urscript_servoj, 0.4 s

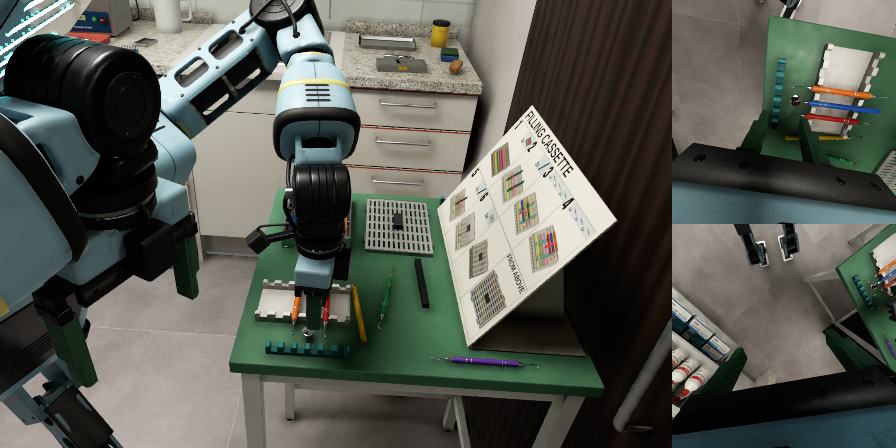R joints 143 11 -75 99 -62 105 -85, 365 9 294, 0 0 -100, 0 100 0, 110. L joints -2 130 24 131 -70 59 -105, 384 298 83, 0 1 -100, -36 93 1, 40. Torso joints 391. Base. Camera 660 -203 629, -37 74 -56, 88 48 5
servoj([2.5005, 0.1887, -1.3010, 1.7207, -1.0749, 1.8259, -1.4849]) # right
rq_move(0) # right
servoj([-0.0431, 2.2747, 0.4132, 2.2827, -1.2256, 1.0350, -1.8301]) # left
rq_move(161) # left
set_torso([0.391])
set_base([0.000, 0.000, 0.0000])

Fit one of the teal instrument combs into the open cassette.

servoj([-0.1363, 2.3165, 0.4120, 2.2635, -1.2869, 0.9512, -1.7456]) # left
set_base([0.000, 0.000, 0.0001])
